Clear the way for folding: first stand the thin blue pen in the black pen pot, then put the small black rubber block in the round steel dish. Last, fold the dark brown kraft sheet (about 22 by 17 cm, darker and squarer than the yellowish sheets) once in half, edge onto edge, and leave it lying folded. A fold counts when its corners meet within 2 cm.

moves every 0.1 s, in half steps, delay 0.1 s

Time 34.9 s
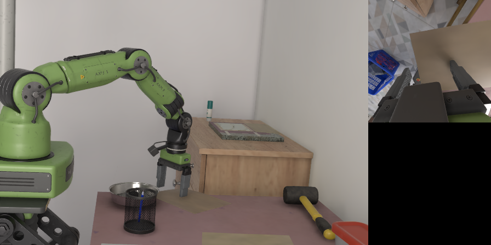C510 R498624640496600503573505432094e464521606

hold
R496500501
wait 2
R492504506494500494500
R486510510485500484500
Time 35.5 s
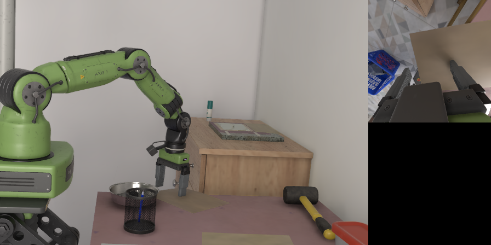C510 R497624641497600503573505432094e464521606

R483514511478498477500
R484514509475498474500
R490516503474500472500
R496516499472500471500
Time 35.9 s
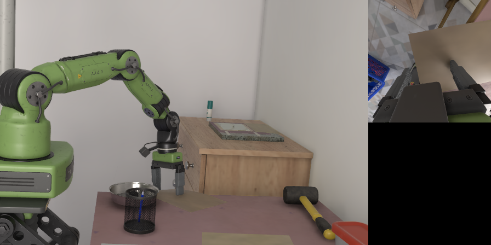C510 R495627643511599489572484433094e454524616

R499516496472500471500
R502516494472500471500
R503514492472500471500
R505514491473500469472
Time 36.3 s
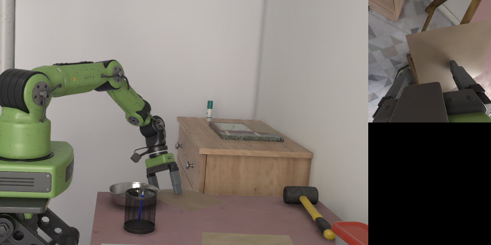C510 R495630643531590470566457438094e442534626

R508510488473500469500
R509504486476500472500
R509494486483500481500
R508488488491500490500
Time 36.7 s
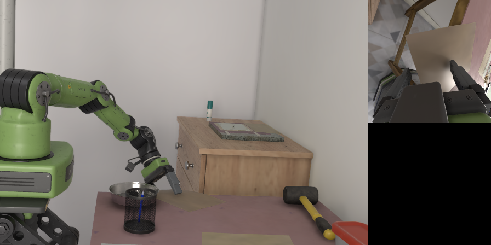C510 R497632641548575454555434449094e433552629

R505490491
R500496494501500503488
R499494496509500510500
R499496497517498519493
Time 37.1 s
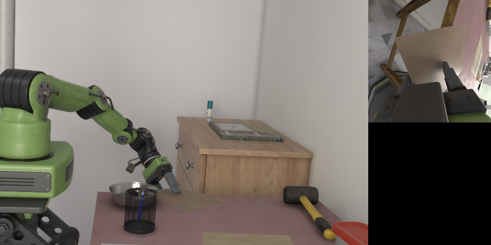C510 R499630639551571451551429451058e432553629

R499492496523500525500
R497492497526500528493
R499490496527500531500
R499492497529498532496
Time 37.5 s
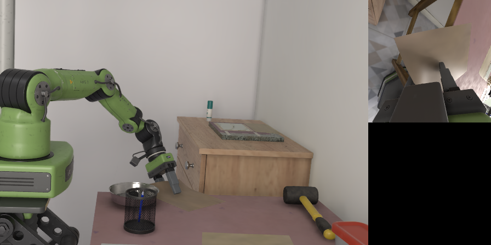C510 R499628639540583462560445443045e439538628

R499492496531500532500
R499492497531500532497
R499492496531500532500
R499492496531500532496
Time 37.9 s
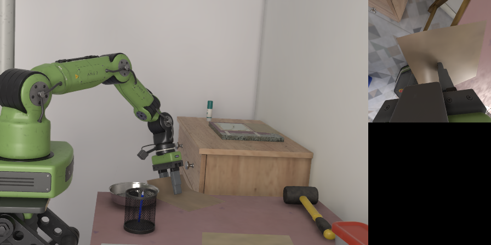C510 R499626639521596480570471435038e451526619

R502492494529500532500
R501492496529500532490
R505494493523500525490
R505494491517500517490
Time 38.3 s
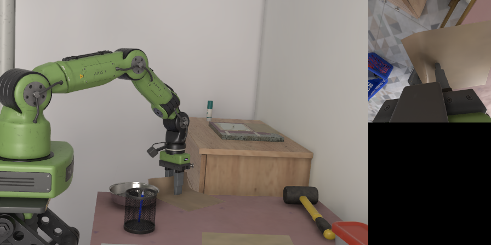C510 R500625638500600499573499432025e463522607

R509494486508500507490
R512494485501500503493
R508494488500500500493
hold
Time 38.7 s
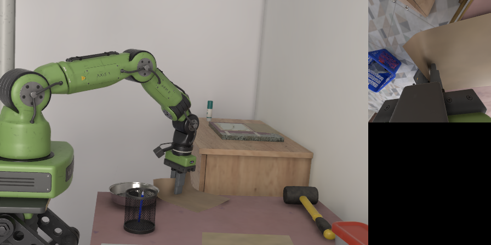C510 R502624636493600506573509432007e468522601

hold
hold
R503496497497510503500
R506494496494522506500
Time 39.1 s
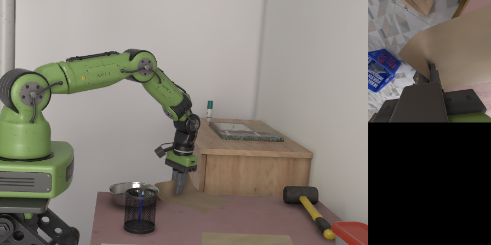C510 R503623636493600506572509432007e468522601

R506494496493528508500
R503494497494528506500
R501496496495528507500
R501494498495530509500
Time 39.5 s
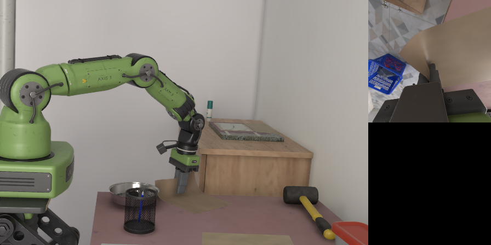C510 R504623635489599503557509419007e470525600

R501494498495530507500
R501492498500526506500
R502472494514516509500
R505448487528506512500
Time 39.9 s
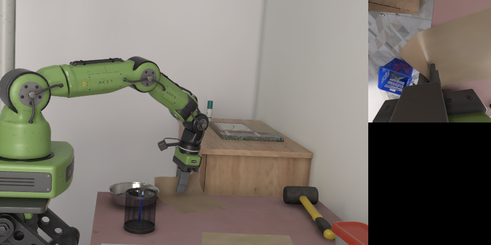C510 R504622635484599504540510409007e471528599

R508428477535502515500
R511420468537500515500
R514420460537500515500
R516424455537500515500
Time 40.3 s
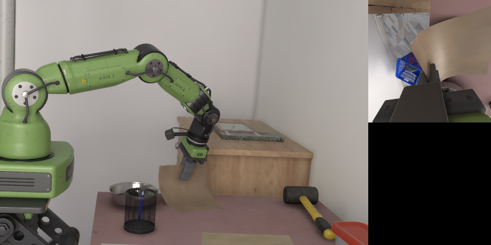C510 R507608631475593528536535414007e477519583

R518432449536498517500
R521440446536498517500
R522452444539500516500
R520462444539500516500
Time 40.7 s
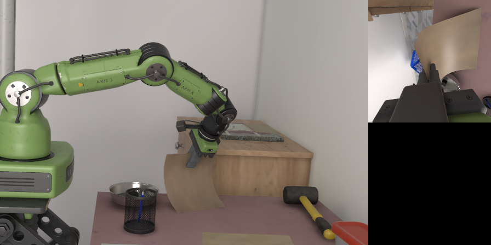C510 R511595621465580549531560426007e482518563

R518480449537500515500
R515496459535500515500
R511516468531500513500
R508530473526498511500
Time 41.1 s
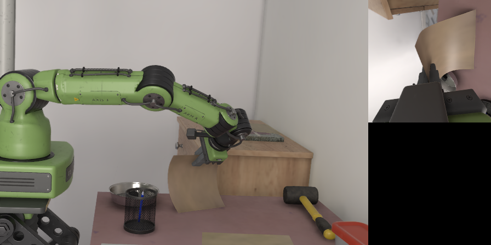C510 R515592611458561568524579444007e485531547

R502542482516500508500
R499546491
R498548499
R495548507
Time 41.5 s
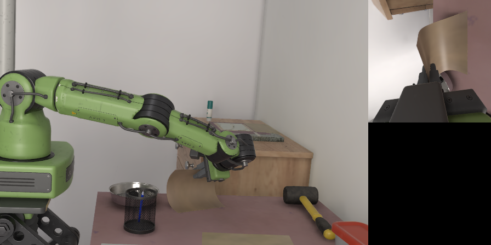C510 R516601608456552573520585452007e484548545

R492550510496498499500
R492546510493500495500
R495528507493500495500
R497510501
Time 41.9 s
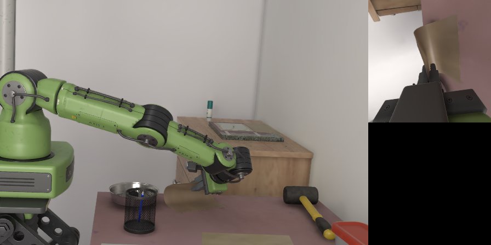C510 R515611610456555571522583449007e484555549

hold
hold
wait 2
R496496499
R496494501
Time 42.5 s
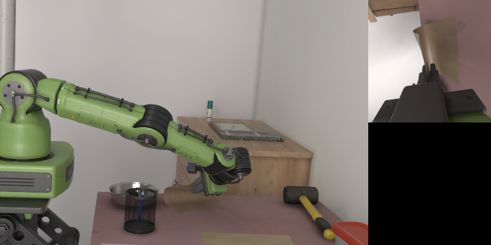C510 R515611610456556571522583449007e484555550

hold
R498496499
hold
hold
hold
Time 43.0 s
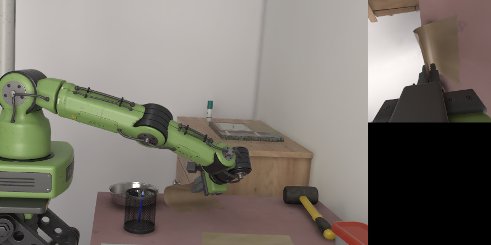C510 R515611610457556571522583449007e484555550

R498502506495494496500
R500506511493488491500
R503508516490484488500
R504508512490486488500
R503506510491488490500
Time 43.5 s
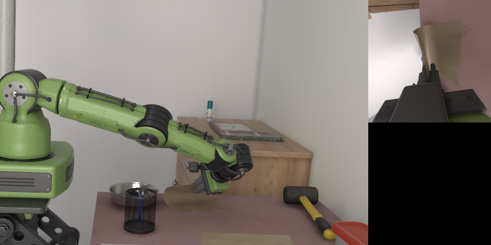C510 R516613612455561565530579447007e484556556

R500504506494490492500
hold
hold
hold
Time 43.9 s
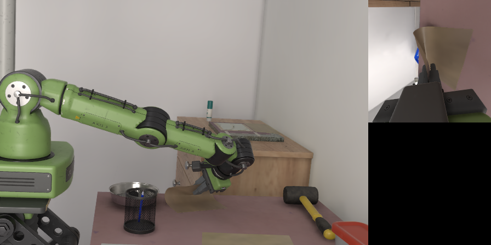C510 R516614614454566559538575446007e483558564

hold
R503506499497506497500
R503514499496510492508
R501514496494508492500
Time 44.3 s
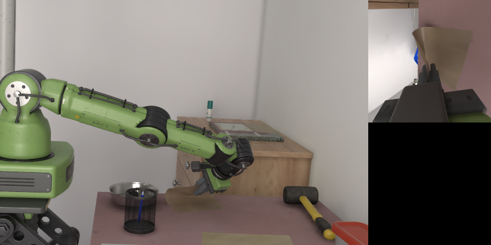C510 R517615614456568559538573443007e483558563

R500510494493504491518
R502510494484500486500
R503508491477500481518
R504506489471500479500
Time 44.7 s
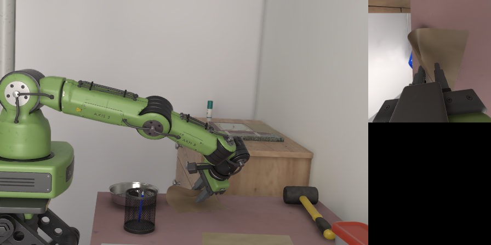C510 R518618613464576554542565437032e485551559

R505504487469500478513
R507502486468500478500
R508502484468500478511
R508500484467500480500
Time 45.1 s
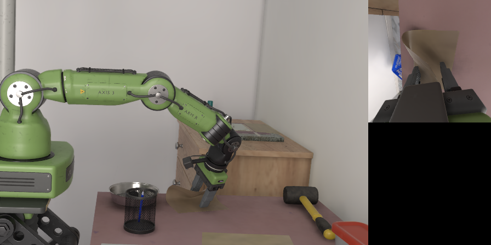C510 R519620611476590536550543425056e484535567

R507500486467500480510
R507500486466500477500
R505500487466500477500
R503498492468500478500
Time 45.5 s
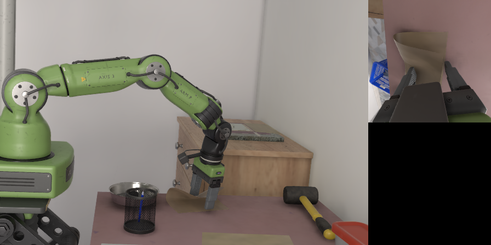C510 R521621608491599513554516418070e480524580

R498498499468500478482
R494498506468500478500
R489500513468500478462
R486502516471500481500
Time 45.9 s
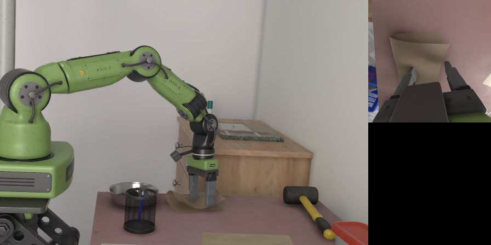C510 R521621608506599490555488417070e472520595

R483504517474500484460
R486508516486500491464
R489510513498500499474
R494512506514500509500
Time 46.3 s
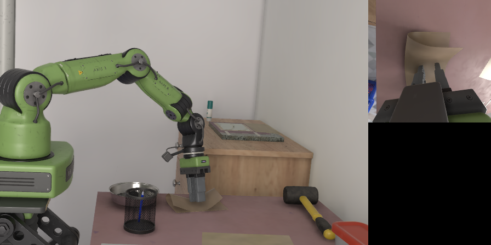C510 R518622612515596476553472420019e464523607

R495512502526500518500
R496508499533500520500
R496506499533500520500
R496502499522500514500
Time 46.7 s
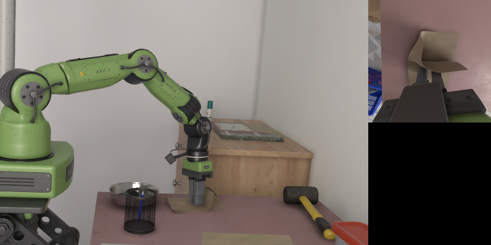C510 R518624613506599490555489417014e469523600

hold
hold
hold
hold
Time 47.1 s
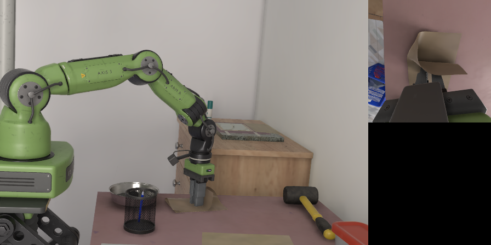C510 R518625613500600500555500416014e473523594

R498498499512500508500
R498496499526500518504
R499494497532500522500
R497492501534500523518
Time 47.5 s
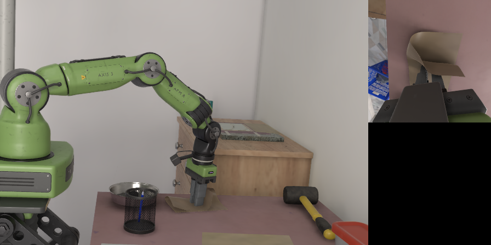C510 R518624613492599511554513417014e476524589

R494490504534500523500
R492490506533500520519
R490490509524500515500
R492496506512500508500
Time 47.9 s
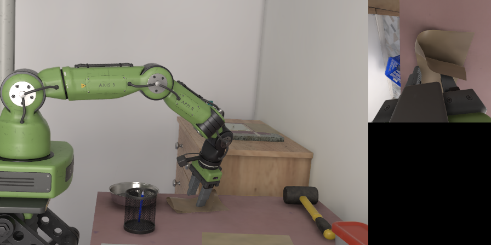C510 R517622615480593531552537423045e482530574

R489502507494500498500
R491506507479500486500
R492510506469500480500
R495510502468500478500
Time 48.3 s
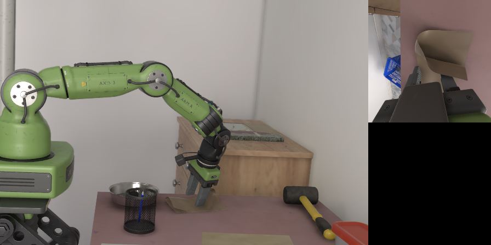C510 R516622616482595526552531421046e482528577

R496510499469500478500
R498510499471500481500
R499508497478500486500
R499504497483500489500
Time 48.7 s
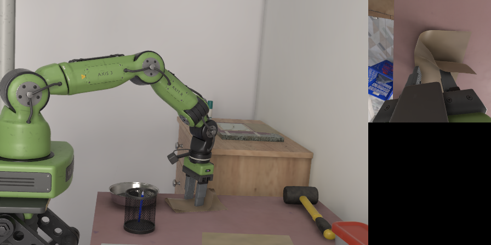C510 R516624616495600507555509417046e475523591

R499498497481500487500
R498494499474500482490
R495490502474500482500
R494492506479500486500
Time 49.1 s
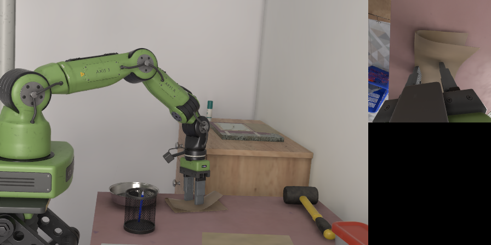C510 R516624617506599491555489417046e469522600

R495498502496500499500
R498504499514500509500
R499506496522500514500
R499506496522500514500
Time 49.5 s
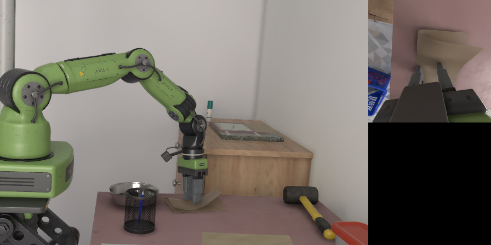C510 R515624617505599491555490417036e467522603

R499502497516500510500
hold
hold
hold
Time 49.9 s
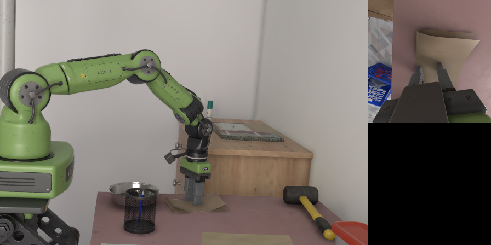C510 R515625617500600500555500417036e472522596

R498500499500514500500
R498498499500530500500
R497498497500540500500
R497498497500540500500
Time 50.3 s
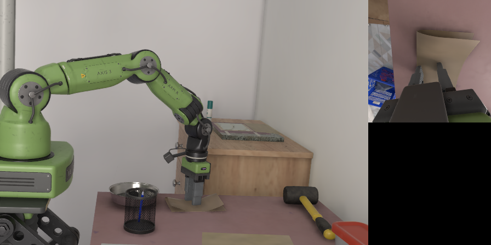C510 R515625617500600500544500410036e472522596

R497498497500540500500
R494498498500538500500
R497498497500538500500
R499498497502538501500
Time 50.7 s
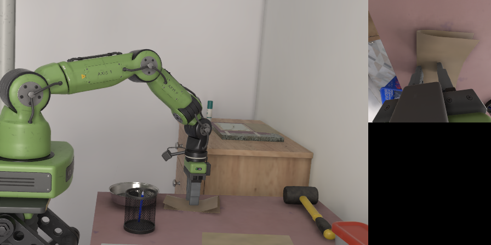C510 R514625617500600500517500401036e472522595

R503498499502540501500
R503498499500540500500
R503500499500538500500
R503500499500538500500
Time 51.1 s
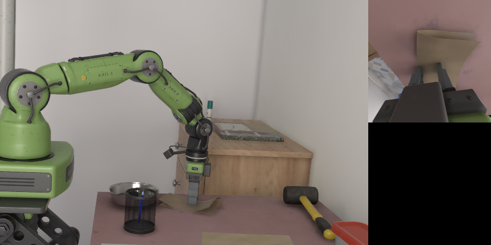C510 R515625617499600500489500401036e473522593

R499498497500538500500
R496498499500538500500
R492500497500540500500
R491500497501540498500
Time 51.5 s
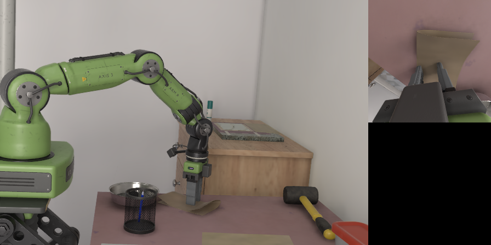C510 R515625617499600500462500407036e474522592

R489498496500538500500
R487498495500538500500
R485500495500538500500
R480498495500538500500
